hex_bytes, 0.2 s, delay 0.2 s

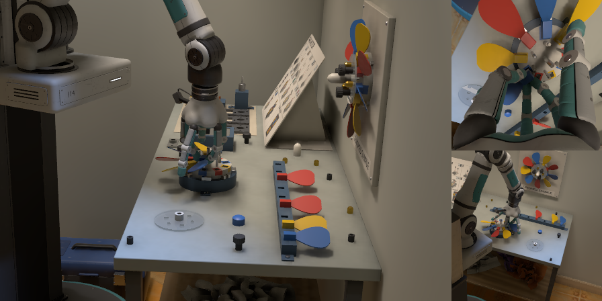R -33 530 1579, 1 99 12, 98 2 -21, 12, tips 0 -14 146, 95 -31 143, 8 11 147, -8 12 146, -89 -29 145. Camera 614, 1 31 95, 100 -3 0

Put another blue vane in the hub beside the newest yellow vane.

7F7804826800800800FF4800800800800800800800800800800800800800800800
